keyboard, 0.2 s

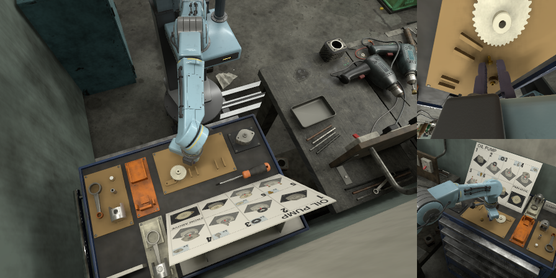R -34 857 298, -2 100 -3, -92 -1 38, 17. Base. Camera 874, 2 91 41, 100 -3 0

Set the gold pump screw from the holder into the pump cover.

> a1 f4 w1
